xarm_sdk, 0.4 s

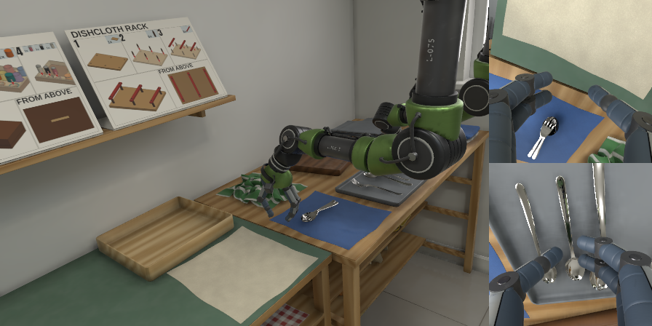R 451 -377 41, 8 0 -100, 4 100 0, 16, tips 0 -17 146, 12 16 147, -12 15 146. L 495 210 104, 0 0 -100, 94 34 0, 39, tips 0 29 145, 12 -28 147, -12 -28 147. Base. Camera -179 923 635, 70 -62 -35, -69 -71 -12
right.set_servo_cartesian([450.9, -376.7, 40.9, 179.9, 4.7, 177.8])
right.set_gripper_position(107)
right.move_thumb(0.0, -17.3, 145.8)
right.move_index(11.5, 15.8, 146.9)
right.move_middle(-11.5, 15.5, 146.5)
left.set_servo_cartesian([495.4, 210.1, 104.0, 179.9, -0.1, 110.0])
left.set_gripper_position(266)
left.move_thumb(0.0, 28.6, 145.4)
left.move_index(11.5, -28.0, 146.7)
left.move_middle(-11.5, -28.0, 146.7)
base.move(0.0, 0.0, 0.0)

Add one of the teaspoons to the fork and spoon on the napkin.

right.set_servo_cartesian([452.0, -376.0, 26.2, 178.6, 4.2, 180.2])
right.move_thumb(0.0, -17.4, 145.7)
right.move_index(11.5, 15.9, 146.9)
right.move_middle(-11.5, 15.9, 146.5)
left.set_servo_cartesian([495.4, 210.1, 104.1, 179.8, 0.0, 110.0])
left.set_gripper_position(267)
left.move_thumb(0.0, 28.6, 145.3)
left.move_index(11.5, -27.7, 146.2)
left.move_middle(-11.5, -27.7, 146.2)
base.move(0.0, 0.1, 0.0)
